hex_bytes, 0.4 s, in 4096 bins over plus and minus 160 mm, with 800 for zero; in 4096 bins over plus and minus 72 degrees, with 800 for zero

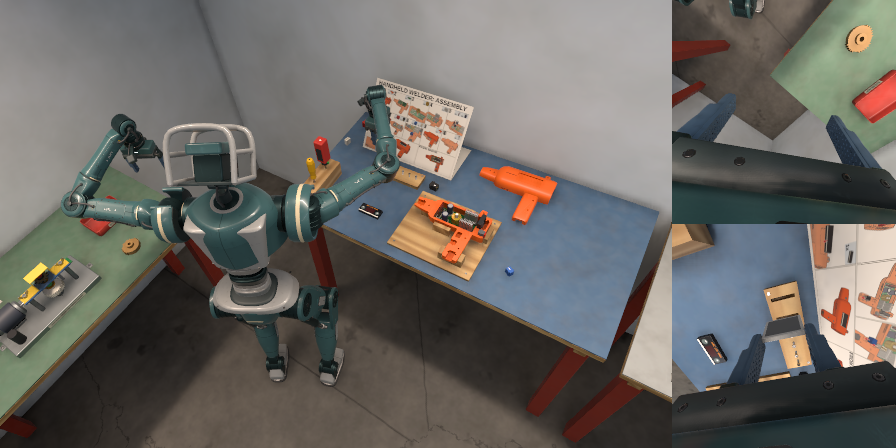R 12 1293 1374, 0 100 0, 57 0 82, 49. L -822 1168 1189, 0 100 1, -100 0 8, 110. Base. Camera 1471, -10 80 60, 99 12 0

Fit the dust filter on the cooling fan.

7FB805803800800800A578008037F98008008000007EC6C2758
